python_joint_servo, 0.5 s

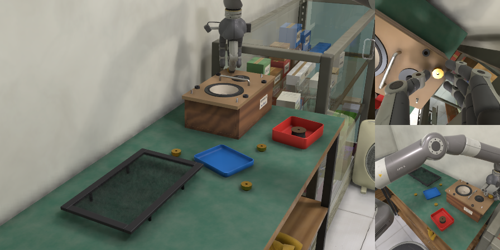R joints 30 68 -24 46 1 79 5, 640 -487 154, 1 -4 -100, 25 -97 4, 33, tips 0 -29 176, 30 26 178, 0 27 178, -30 27 178. Torso joints 843. Base. Camera 378 1218 683, 22 -88 -41, -97 -24 -1
arm.servo_j([0.527, 1.192, -0.421, 0.811, 0.009, 1.379, 0.082])
arm.gripper.move(0.033)
arm.move_thumb(0.000, -0.029, 0.176)
arm.move_index(0.030, 0.026, 0.178)
arm.move_middle(0.000, 0.027, 0.178)
arm.move_ring(-0.030, 0.027, 0.178)
torso.move(0.843)
base.move(0.000, 0.000, 0.000)

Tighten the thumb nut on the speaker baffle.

arm.servo_j([0.624, 1.166, -0.203, 0.811, -0.166, 1.357, -0.869])
arm.move_index(0.030, 0.027, 0.178)
arm.move_middle(0.000, 0.028, 0.178)
arm.move_ring(-0.030, 0.026, 0.178)
